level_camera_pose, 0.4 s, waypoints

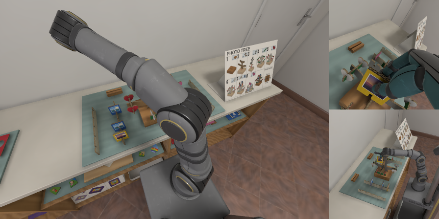R -159 276 423, -17 95 26, 85 0 53, 2, tips 13 32 105, 18 47 106, 3 47 105. Base. Head -23 51. Camera 577, 0 78 63, 100 0 0
R460569356483595526585500553002t500500500i500500500m500500500 B500500500 E500500

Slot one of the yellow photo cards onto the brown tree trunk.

R471573356488595528591500540000t501506498i500496499m500498499 E501500
